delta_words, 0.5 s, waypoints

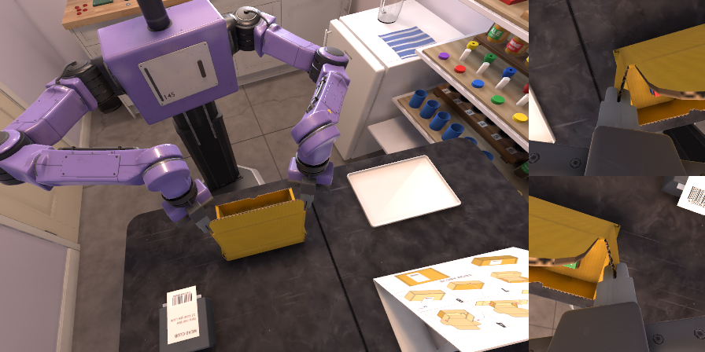R -188 568 207, 12 98 -18, -75 -3 -66, 2. L 68 570 266, -2 98 -22, -97 3 22, 2. Base. Camera 760, -6 85 52, 100 7 0

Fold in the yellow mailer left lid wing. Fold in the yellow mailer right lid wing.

R right 15 down 8 away 25 tipnear 6 cw 25 tipright 5 close 2 L left 24 down 9 away 14 tipnear 8 ccw 24 tipleft 2 close 2 B500500500
